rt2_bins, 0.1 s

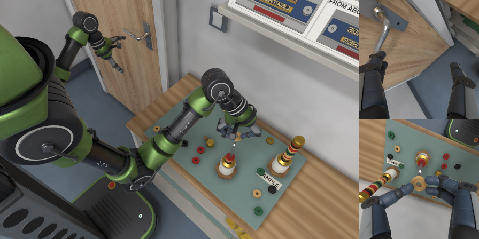R 491 -403 1071, 4 -8 -100, -42 90 -9, 20, tips 0 -18 129, 12 19 131, -12 18 131. L 530 258 997, 64 10 -76, -61 -53 -59, 126, tips 0 75 145, 12 -74 147, -12 -74 147. Base. Camera 80 -552 1775, 39 39 -83, 68 -73 -2

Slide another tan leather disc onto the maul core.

0 127 128 124 128 128 128 245 128 128 128 128 128 128 128 128 128 128 128 128 128 128 128 0 128 128 128 128 128 128 128 128 128 128 128 128
